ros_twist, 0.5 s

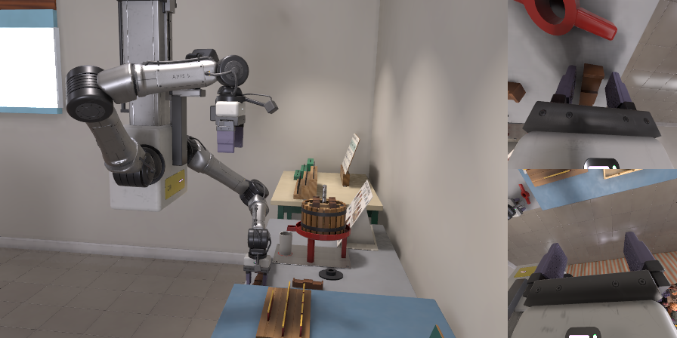R 381 -441 616, 0 0 -100, 0 -100 0, 94. L 373 90 29, 0 0 -100, -100 3 0, 49. Base. Camera 604 -1496 749, -15 97 -18, 99 16 2

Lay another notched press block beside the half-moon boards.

right_twist: {linear: {x: 0.000, y: 0.000, z: 0.000}, angular: {x: 0.00, y: 0.00, z: 0.00}}
right_gripper: {position: 0.094}
left_twist: {linear: {x: -0.001, y: -0.001, z: -0.015}, angular: {x: 0.00, y: 0.01, z: 0.01}}
left_gripper: {position: 0.020}
cmd_vel: {linear: {x: 0.000, y: 0.000}, angular: {z: 0.000}}
